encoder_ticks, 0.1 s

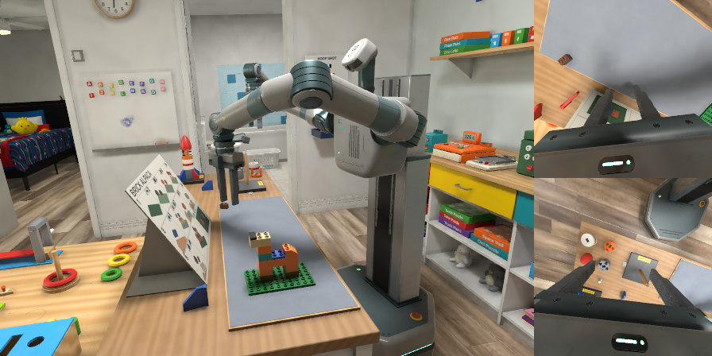R joints 151 81 -114 121 -62 116 -135, 363 -471 1050, 0 0 -100, 0 100 0, 128. L joints 114 16 -119 88 115 -70 89, 641 56 865, 0 1 -100, -44 90 1, 50. Torso joints 558. Base. Camera 858 1078 1224, -32 -91 -27, -94 34 -5
3765,2969,750,3428,1342,3364,510,128,3341,2225,693,3052,3353,1248,3057,50,558,0,0,2048

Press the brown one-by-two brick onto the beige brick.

3765,2970,750,3429,1342,3363,511,128,3320,2117,694,2993,3370,1272,3199,50,558,0,0,2048
